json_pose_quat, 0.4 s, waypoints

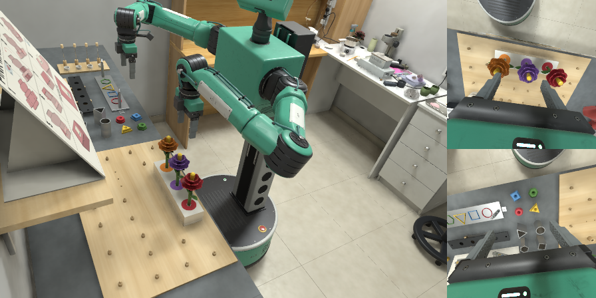R 496 -265 267, 0 0 -100, 2 100 0, 110. L 453 212 289, 0 1 -100, 1 100 1, 80. Base. Camera 880 1002 922, -47 -63 -62, -86 50 15
{"right": {"position": [0.496, -0.265, 0.267], "rotation": [0.001, 0.009, 1.000, 0.001], "gripper": 0.110}, "left": {"position": [0.453, 0.212, 0.289], "rotation": [0.000, 0.004, 1.000, 0.003], "gripper": 0.080}, "base": [0.000, 0.000, 0.000]}

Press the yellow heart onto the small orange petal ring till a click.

{"done": true}
